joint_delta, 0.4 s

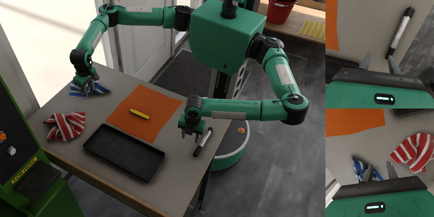R joints 99 51 -98 78 -85 91 -69, 677 -401 930, 0 -1 -100, 99 11 0, 39. L joints 97 36 -99 100 -85 84 -102, 589 147 884, 0 0 -100, -24 97 0, 50. Torso joints 535. Base. Camera 1279 500 1941, -54 -39 -75, -59 80 0

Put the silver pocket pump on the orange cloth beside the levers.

R501500500499500502500500 L493544500506492499392500 B500500500
